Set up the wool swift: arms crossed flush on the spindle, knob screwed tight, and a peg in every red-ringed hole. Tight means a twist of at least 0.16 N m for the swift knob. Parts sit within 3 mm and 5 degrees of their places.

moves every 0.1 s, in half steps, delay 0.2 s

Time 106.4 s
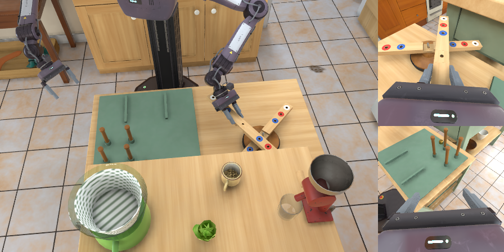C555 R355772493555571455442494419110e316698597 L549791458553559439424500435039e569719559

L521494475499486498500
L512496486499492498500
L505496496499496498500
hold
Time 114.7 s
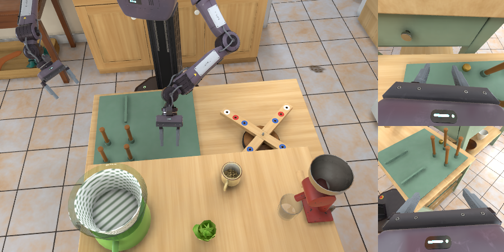C555 R355772493555571455442494419110e316698597 L469792428496565424400500506055e537742533

L414510479501522502500
L436520484502516499500
L461530490502510499500
L483530498
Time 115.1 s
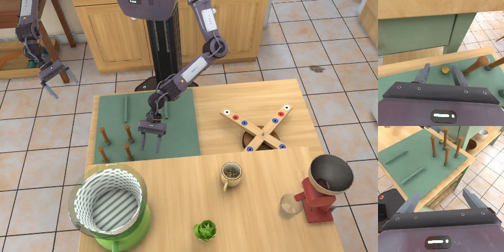C555 R354772493555571455442494419110e316698597 L448794422483566427403500523055e523743525

L498524501500502503500
L504512502
hold
L501498502
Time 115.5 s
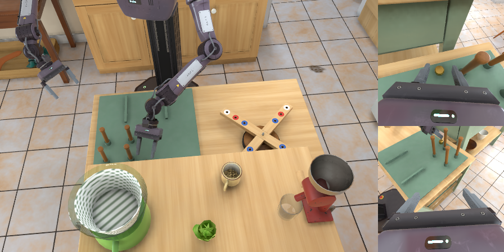C555 R354772493555571455442494419110e316698597 L445801421480567428404500527055e518743524

hold
hold
hold
hold
hold
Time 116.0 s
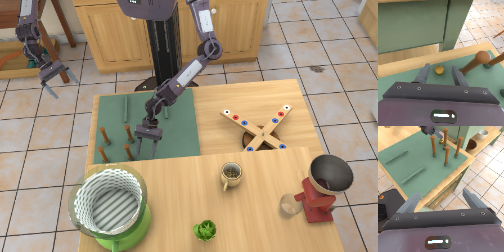C555 R354772493555571455442494419110e316698597 L444801421480567428404500527055e518744524

L506498501
hold
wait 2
L500514497500500500494
L501530492
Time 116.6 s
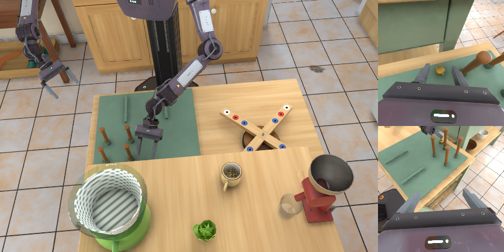C555 R354772493555571455442494419110e316698597 L445801421480567428404500527055e518743524

L500538490
L500538490
L501530492
L502520496
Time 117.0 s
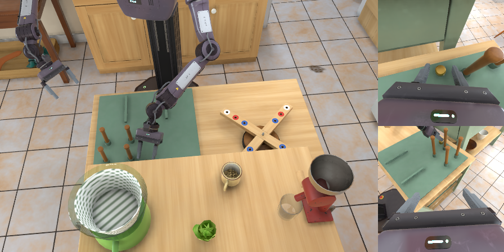C555 R354772493555571455442494419110e316698597 L445807419480567428404500527055e514744523

L502510499
hold
hold
L504498502500500500460
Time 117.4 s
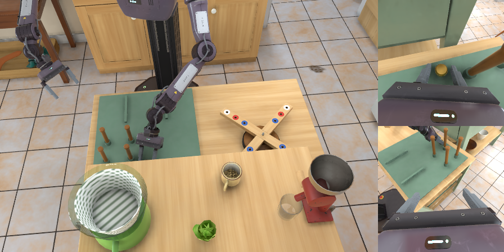C555 R354772493555571455442494419110e316698597 L444812418480567428404500527049e511744523

L504498502500500500460
L502498503500500500460
hold
L501498502500500500460
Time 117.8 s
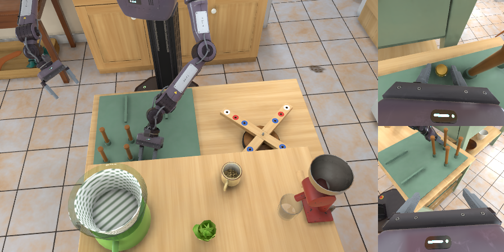C555 R354772493555571455442494419110e316698597 L445812418480567428404500527049e511744523

L503498500500500500467
hold
hold
hold
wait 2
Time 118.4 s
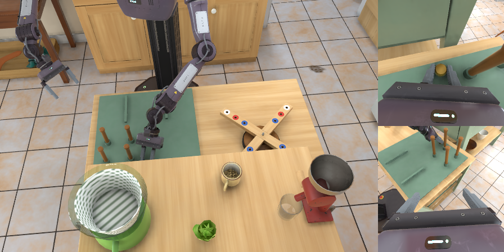C555 R354772493555571455442494419110e316698597 L445812418480567428404500527030e511744523

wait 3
L501480502
L502456503
L505430503500498500500e520492499
L517416505500494500500e524492501
L546430509499482498500e533496507
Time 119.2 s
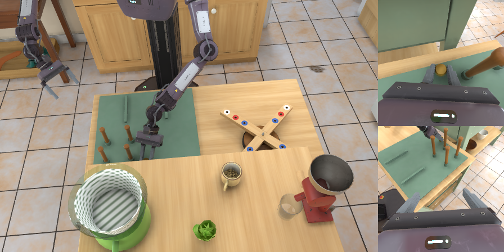C555 R354772493555571455442494419110e316698597 L445806418480567428404500526030e513743522

L578454514498470497500
L593476518498464497500
L596488518499464496500
L595496519499464496500
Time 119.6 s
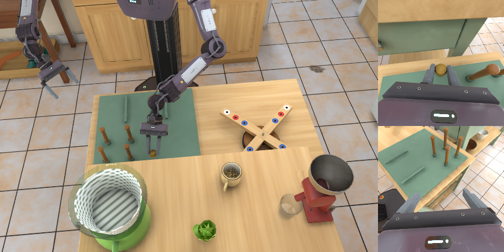C555 R354772493555571455442494419110e316698597 L457793420494566425401502510030e522743525

L595496519498462497500
L596496521498462497500
L596494521498462497500
L596494524496462498500
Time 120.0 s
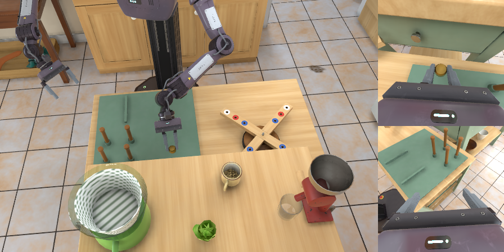C555 R354772493555571455442494419110e316698597 L478792424517565426402504482030e530742529

L593494523497464500500
L596496524497464500500
L596496524497464500500
L594496525497462500500
